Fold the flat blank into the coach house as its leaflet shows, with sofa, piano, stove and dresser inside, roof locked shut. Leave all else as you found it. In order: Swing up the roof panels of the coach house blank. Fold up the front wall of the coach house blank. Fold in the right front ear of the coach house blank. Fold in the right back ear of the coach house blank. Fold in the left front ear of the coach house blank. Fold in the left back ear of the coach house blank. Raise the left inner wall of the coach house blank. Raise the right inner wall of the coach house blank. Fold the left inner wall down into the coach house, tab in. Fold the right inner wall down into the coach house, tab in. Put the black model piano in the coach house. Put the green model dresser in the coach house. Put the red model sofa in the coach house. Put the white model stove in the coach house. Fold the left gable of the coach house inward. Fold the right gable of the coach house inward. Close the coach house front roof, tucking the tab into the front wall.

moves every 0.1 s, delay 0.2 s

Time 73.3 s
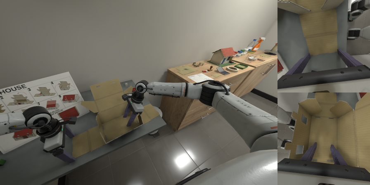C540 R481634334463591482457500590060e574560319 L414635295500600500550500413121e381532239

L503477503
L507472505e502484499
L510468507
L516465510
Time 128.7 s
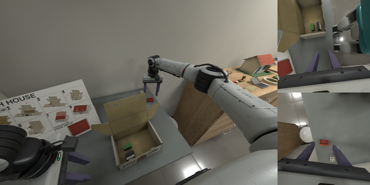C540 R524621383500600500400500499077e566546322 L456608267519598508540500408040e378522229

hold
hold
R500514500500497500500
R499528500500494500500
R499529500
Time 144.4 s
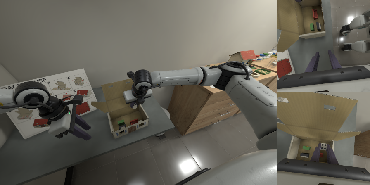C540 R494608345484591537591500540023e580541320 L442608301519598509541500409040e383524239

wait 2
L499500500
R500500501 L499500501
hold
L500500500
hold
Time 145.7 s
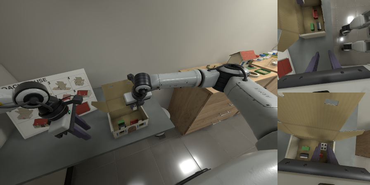C540 R494612346484591537591500540023e580544320 L442608301519598509541500409040e383524239

R500533501e497513499
R500522500
R500512500
R500506499
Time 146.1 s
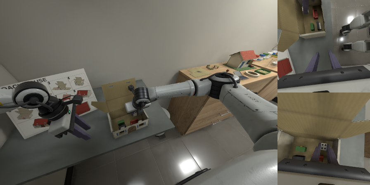C540 R493629346484591537591500540023e578551319 L442608301519598509541500409040e383524239

R500503500500500500512
R500502500
hold
hold
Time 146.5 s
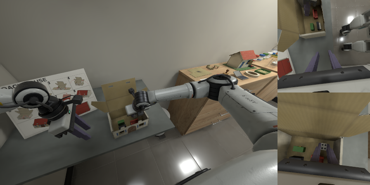C540 R493632346483591537591500540023e578553319 L442608301519598509541500409040e383524239

hold
hold
hold
hold
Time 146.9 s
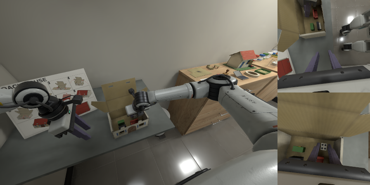C540 R494633346484591537591500540035e578553319 L442608301519598509541500409040e383524239

R500490500
R500477500
R501460500
R502450500500497500506
R504454499499488499500
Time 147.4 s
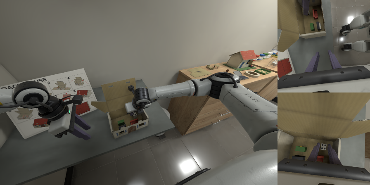C540 R494626346483591537591500541035e578551319 L442608301519598509541500409040e383524239

R508465498498478498519e520475495
R512481498497468497500e527480492
R515494497497460496513
R517501497497456496500
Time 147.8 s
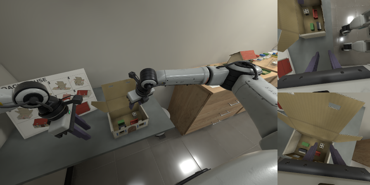C540 R496607346477592531579499562054e585541318 L442608301519598509541500409040e383525239

R518504497497455496500
R519506497498453496512
R520508497499452495500
R518509497500455495503
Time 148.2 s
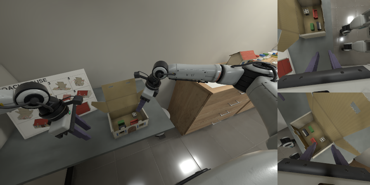C540 R504608344469595508523500597077e595540314 L442609301519598509541500409040e383525239

R512507497501468497500
R507505498501481498500
R504503500501489499500
R502502500500494499500
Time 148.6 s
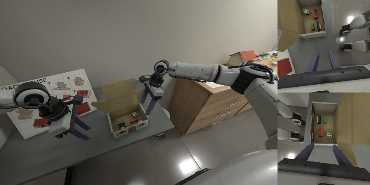C540 R511612343474596491467500594082e595542314 L442609301519598509541500409040e383525239

hold
hold
hold
R500504500 L496500514501500498491
R500509500500499500500 L492499529503499497476
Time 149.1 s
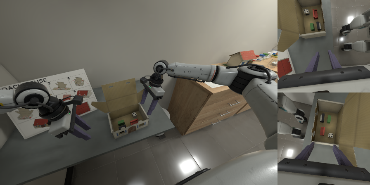C540 R511612343476597489460500591082e594542315 L442609301519598509541500409040e383525239

R500512501 L489499541504499496500
R499512501 L487498548505499495467
R500509500 L486499550505498494500
R501507500 L486500550505498495495e513511519
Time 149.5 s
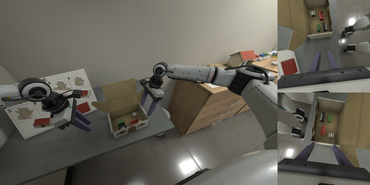C540 R511616343477597489459500591082e593544315 L439608313523597512542502409017e384527242

R501508500e499499501 L489504548503499497500e519510524
L495507544
L508507534
L519503521501500500509
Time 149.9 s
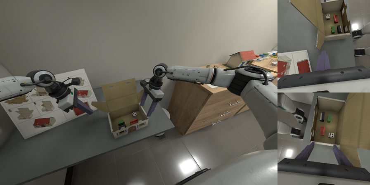C540 R511616343476596489459500591082e593544315 L433608334530594518543503410000e390533252

L518497500
L512493482501499498531
L508491481500500494500
L507491488498501491540
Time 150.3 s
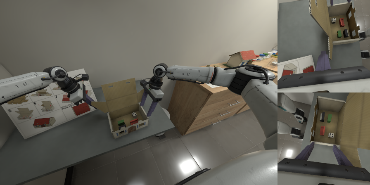C540 R511616343475596489459500591082e593543315 L439609341530593518543504410000e395534257

L512491492497502491535
L518490493497502492526
L524489495499501495500
L527489499501500498497
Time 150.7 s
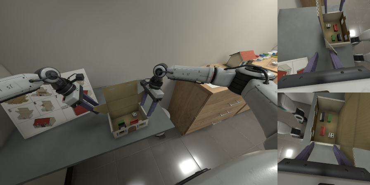C540 R511616343476596489458500591082e593543315 L443605336540590517543498410051e392535254

L528489502
L529492504502500500484
L528495506502500501500e512492510
L526497508502501501482e514492511
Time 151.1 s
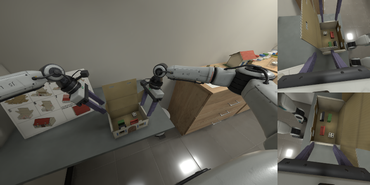C540 R511616343476596489458500591082e593543315 L454600335544588516542496409060e394533256

L521498511
L517501511501500500482
L511501512
L507501511500500499492
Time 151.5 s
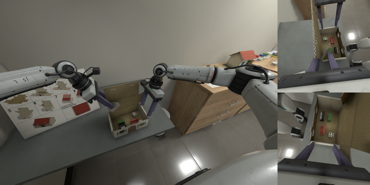C540 R511616343476596489458500591082e593543315 L464598338543589519541500409030e400530260

L504502509
L503503508
L502503507
hold
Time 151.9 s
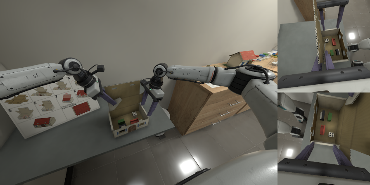C540 R512616344477597489459500591082e593543316 L466597342542589518540500409013e403530264

hold
hold
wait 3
L503503504502498499517
L503504498
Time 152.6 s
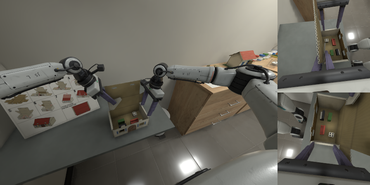C540 R512616344477597490460500592082e593543315 L466597342542589517540499408013e404531264

L501504491501498499540
L496504483500498499540
L489502478500499499540
L479500478500499499536
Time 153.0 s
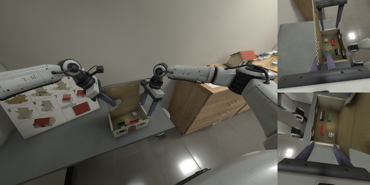C540 R511616343476596489459500591082e593543315 L467598339542589519540500408029e402530262

L475501478500499500526
L475501480
L478501484499500500503
L485501490
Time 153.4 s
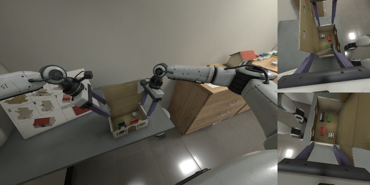C540 R511616343476596489459500591082e593543315 L458598329543588520542501409085e392530253

L492501495
L496501498
hold
hold
